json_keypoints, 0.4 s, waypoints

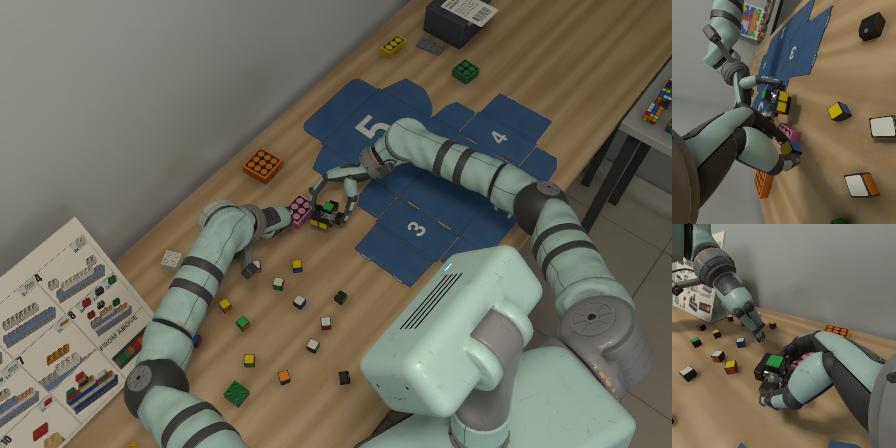R 613 -99 57, -43 58 -69, 81 59 -1, 50, tips 13 7 104, 21 69 105, 6 70 105. L 628 12 56, 33 -2 -94, -7 100 -5, 6, tips 13 -27 104, 14 -53 105, 6 -38 53. Base. Camera -49 246 1185, 47 -26 -84, -49 -87 -1
{"right": {"points": [665.2, -168.7, 139.8, 585.0, -119.5, 57.7, 641.2, -78.5, 56.8], "thumb": [12.5, 7.3, 104.4], "index": [20.6, 69.3, 105.2], "middle": [5.6, 69.6, 105.1]}, "left": {"points": [588.4, 14.7, 169.6, 627.1, 25.1, 55.8, 628.9, -0.6, 56.9], "thumb": [12.9, -27.1, 104.0], "index": [13.7, -53.4, 104.9], "middle": [5.7, -37.5, 52.9]}, "base": [0.0, 0.0, 0.000]}

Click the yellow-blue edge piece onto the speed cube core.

{"right": {"points": [665.2, -168.7, 140.1, 590.9, -115.2, 57.9, 635.3, -82.8, 57.2], "thumb": [16.5, 49.2, 91.4], "index": [18.1, 47.1, 100.7], "middle": [5.0, 49.1, 99.1]}, "left": {"points": [533.6, 6.8, 157.3, 600.1, -8.0, 58.0, 594.1, -27.1, 58.9], "thumb": [13.8, -36.5, 101.2], "index": [14.7, -44.8, 102.4], "middle": [5.7, -37.1, 53.5]}, "base": [0.0, -0.1, 0.000]}
